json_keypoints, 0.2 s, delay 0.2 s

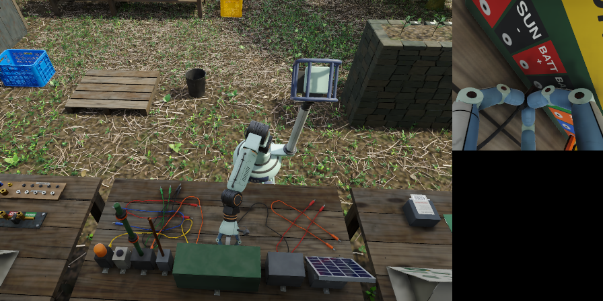R 684 -187 41, 68 -5 -73, 30 -89 35, 8, tips 0 -14 132, 8 4 129, -11 8 132. Base. Camera 1260 -175 1359, -67 -2 -74, -3 100 0
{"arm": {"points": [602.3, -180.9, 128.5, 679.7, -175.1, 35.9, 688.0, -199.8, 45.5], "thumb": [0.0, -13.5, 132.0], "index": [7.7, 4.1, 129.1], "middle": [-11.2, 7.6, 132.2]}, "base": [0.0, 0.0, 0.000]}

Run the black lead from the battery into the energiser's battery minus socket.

{"arm": {"points": [597.0, -181.0, 125.4, 676.2, -172.1, 34.0, 686.4, -202.0, 46.2], "thumb": [0.0, -16.8, 132.0], "index": [10.7, 6.0, 129.2], "middle": [-14.3, 8.6, 132.3]}}
